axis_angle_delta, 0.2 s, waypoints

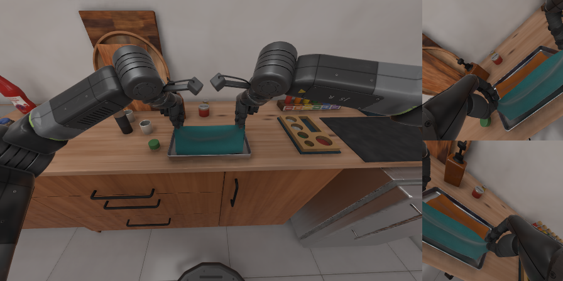R 530 -99 135, 0 0 -100, 100 2 0, 0, tips 15 40 125, 25 49 125, 8 53 126, -10 43 56, -22 42 51. L 525 111 131, 1 0 -100, -100 7 -1, 0, tips 16 -43 122, 24 -55 125, 6 -54 124, -10 -43 56, -22 -42 51. Base. Head 0 36. Camera 147 0 414, 73 0 -68, 0 -100 0

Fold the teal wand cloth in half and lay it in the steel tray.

right position: 0.3 0.0 -0.5; rotation: -0.02 -1.00 -0.01 0.8; thumb: 0.3 2.6 -1.1; index: -0.5 -1.1 -0.5; middle: -0.3 -1.3 -0.7; ring: 0.0 0.0 0.0; little: 0.1 -0.1 0.1
left position: 0.3 0.0 -0.5; rotation: -0.01 -1.00 -0.01 0.7; thumb: 0.2 -1.6 -0.7; index: -0.3 1.0 -0.4; middle: 0.0 0.6 -0.2; ring: 0.0 0.0 0.0; little: 0.1 0.1 0.1
base: 0.0 0.0 0.0
head: 0.1 0.0
